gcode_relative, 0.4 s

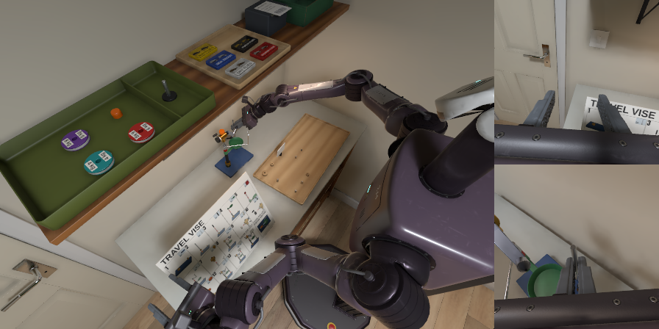R 739 -257 177, 66 44 -61, 56 -83 1, 4. L 482 438 377, 94 -1 -35, -1 -100 -1, 60. Base. Camera 254 392 988, 32 -49 -81, -87 -49 -5

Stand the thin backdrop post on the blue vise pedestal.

T1 G91 G1 X-3.1 Y3.2 Z-5.9 A0.0 B0.0 C0.0 S0.0
